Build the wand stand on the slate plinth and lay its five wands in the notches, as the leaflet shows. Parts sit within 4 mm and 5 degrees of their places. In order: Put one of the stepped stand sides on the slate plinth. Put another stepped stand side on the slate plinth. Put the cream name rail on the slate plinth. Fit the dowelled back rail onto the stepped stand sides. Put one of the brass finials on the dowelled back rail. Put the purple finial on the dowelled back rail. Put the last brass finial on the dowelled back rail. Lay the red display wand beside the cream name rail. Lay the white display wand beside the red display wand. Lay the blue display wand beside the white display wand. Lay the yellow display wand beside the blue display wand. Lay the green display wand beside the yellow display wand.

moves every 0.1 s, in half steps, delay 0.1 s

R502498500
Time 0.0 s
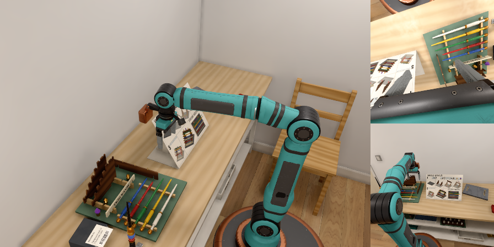C537 R486742543500600500455500411110

R491500496500504502500
R474502489501510504500
R451506478503518506500
R436508471503526506460
R425512469503534508460
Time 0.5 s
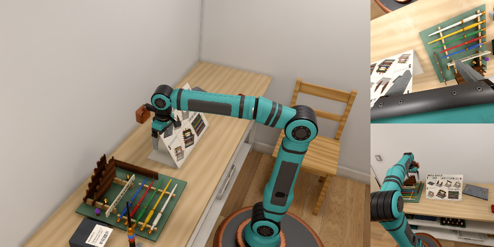C537 R480742540498600501449500414100

R419512468504540511460
R419512468506542511460
R423512469508544511462
R426512471508544511500
R430508472510544510500
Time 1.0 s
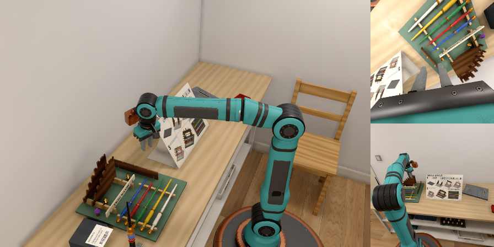C537 R462746533492599507424499435028

R432508474510544508500
R435508475509546506500
R437510475511546506500
R437508475511544504500
R438508475513544504500
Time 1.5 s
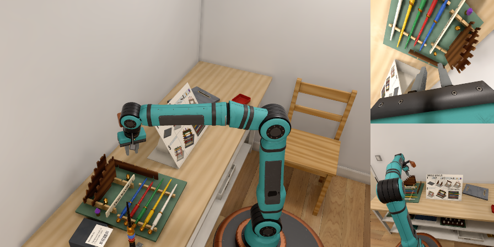C537 R446748527491598519406498465028

R437510477511544502500
R437512475513544502500
R437512475513544502500
R434512473512544500500
R432514474512544498500
